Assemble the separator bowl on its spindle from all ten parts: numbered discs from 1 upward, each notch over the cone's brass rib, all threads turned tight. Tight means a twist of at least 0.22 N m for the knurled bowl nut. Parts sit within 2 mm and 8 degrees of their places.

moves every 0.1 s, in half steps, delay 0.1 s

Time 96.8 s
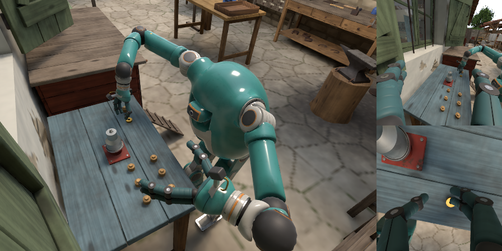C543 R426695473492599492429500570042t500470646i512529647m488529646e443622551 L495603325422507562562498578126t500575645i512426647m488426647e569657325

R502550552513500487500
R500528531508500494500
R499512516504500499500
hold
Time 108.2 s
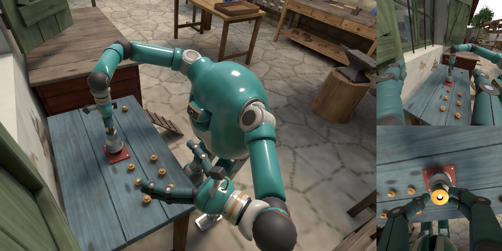C543 R423675427500600500450500586035t500473646i512526647m488526647e429620501 L495603325422506562562498578126t500575645i512426647m488426647e569657325

R501500501500386503500
R500500500501386501500
R499500501500386500500
R500502503500386500500e499504501
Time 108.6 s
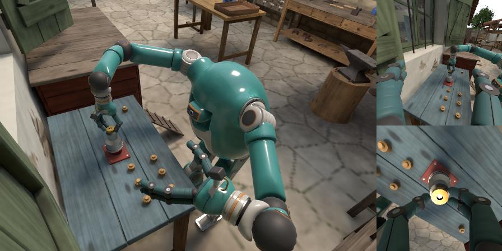C543 R423675427500600500400500510035t500473646i512526647m488526647e428623501 L495603325422507562562498578126t500575645i512426647m488426647e569657325

R500500503499386501500
R500500500500386503500
R499500501500386503500
R499500501501390501500
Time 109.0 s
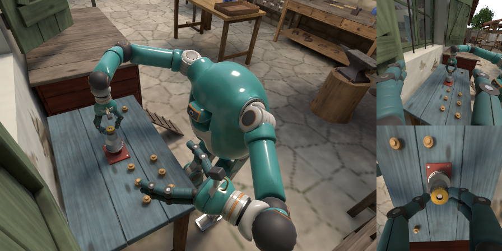C543 R423675427500600500420500440035t500473646i512526647m488526647e428623501 L495603325422507562562498578126t500575645i512426647m488426647e569657325

R499500501500416500500
R500500500500446500500t500505500i500495500m500496500
R500500500500472500500i500494500m500495500
Rt500505500i500494500m500495500
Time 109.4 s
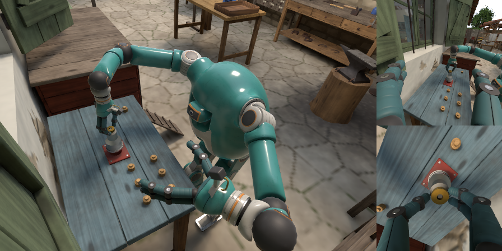C543 R422676427500600500470500405034t500474646i512525647m488525647e428625501 L495603325422507562562498578126t500575645i512426647m488426647e569657325

Rt500501500i500497500m500495500
Rt500502499i500498499m500499500
Rt500506498i500495498m500497499
Rt500511497i500492497m500494498
Rt500512496i500490497m500492497
R500500500500504500500
R500500500500524500500
